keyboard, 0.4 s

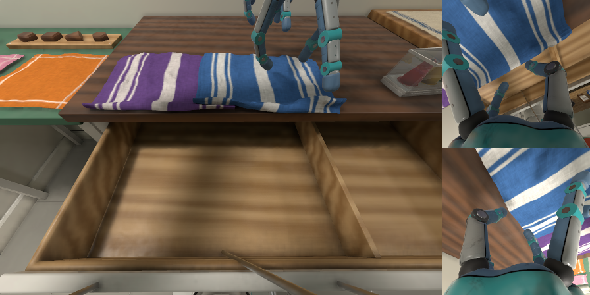R 99 109 426, -1 100 -1, -97 -1 -23, 44, tips 0 -29 123, 93 0 111, 0 29 123, -94 0 111. L 101 111 244, 10 100 -1, 97 -9 23, 44, tips 0 29 123, 96 0 108, 0 -29 123, -96 0 108. Base. Head -1 56. Camera 1045, 0 83 56, 100 0 0

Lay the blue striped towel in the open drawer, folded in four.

R> d1 f3 thumb 0 -1 0 L> f3 w1 z3 thumb 0 2 0 middle 0 -2 0
